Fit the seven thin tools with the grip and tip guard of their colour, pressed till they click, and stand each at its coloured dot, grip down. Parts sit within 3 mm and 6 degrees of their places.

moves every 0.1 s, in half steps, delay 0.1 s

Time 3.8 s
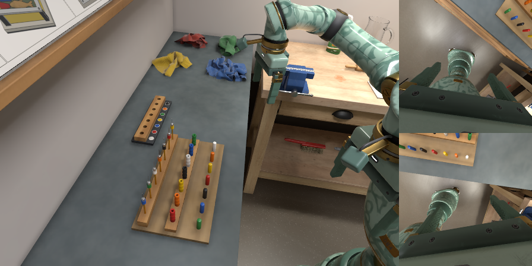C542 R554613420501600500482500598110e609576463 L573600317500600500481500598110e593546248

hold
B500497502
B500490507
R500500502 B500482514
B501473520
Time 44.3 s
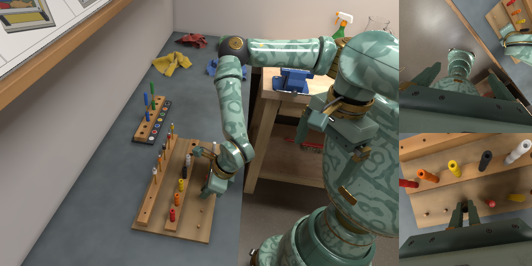C542 R512676374466594506519500598013e530587432 L564600341500600500459500591110e601545278

R470440530
R453438546
R440440559
R435440563
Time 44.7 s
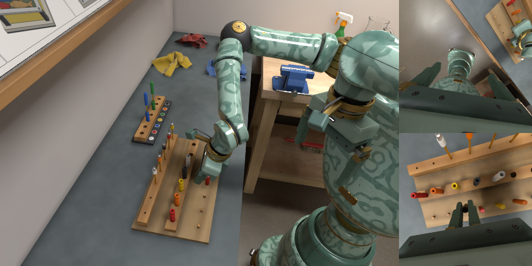C542 R507665378466594506518500598013e531579440 L565600341500600500459500591110e601545278

R437440563
R437438563
R437440563
R440452559
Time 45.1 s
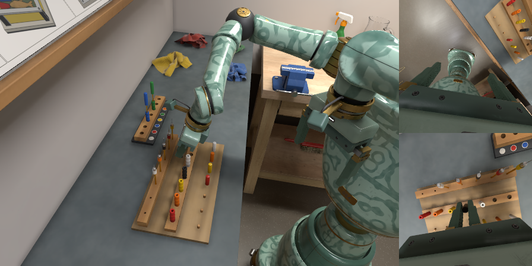C542 R491650394466594506519500598013e536575454 L564600341500600500459500591110e601545278

R448468552
R463486537
R480504522
R493508509
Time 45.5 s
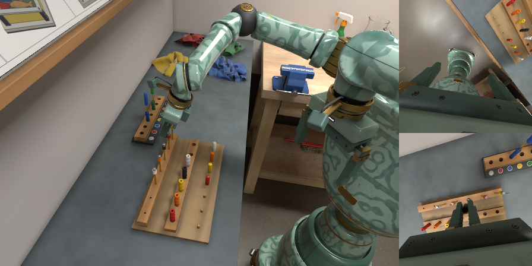C542 R480643405467594506519500598013e538574459 L564600341500600500459500591110e601545278

R498504500500500500500
hold
R502500500
hold
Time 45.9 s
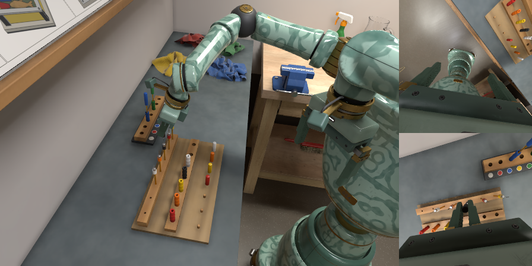C542 R478644406466594506519500598013e538575459 L564600341500600500459500591110e601545278

hold
hold
R502506500
R502514500
R502528500
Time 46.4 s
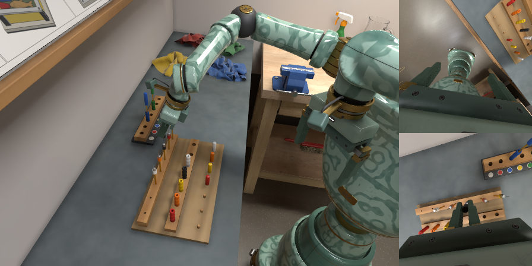C542 R479645406467594506519500598013e538575459 L564600341500600500459500591110e601545278

R500536502
R500534500
R500528500e498506496
R502528500
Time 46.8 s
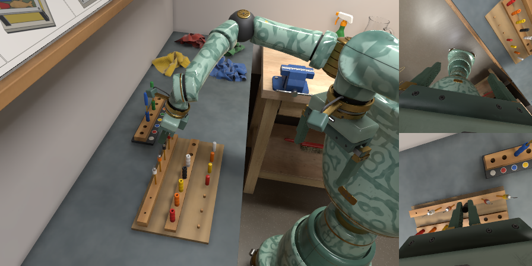C542 R478652406467594506519500598013e537578458 L564600341500600500459500591110e601545278

R502528500
R504522502
R502522504
hold
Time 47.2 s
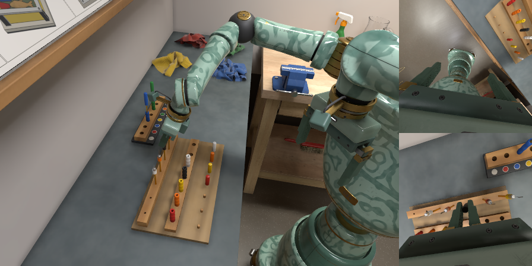C542 R479655405465593506519500598013e537579458 L565600341500600500459499591110e601545278

hold
R500506504
R500488504
R500458500
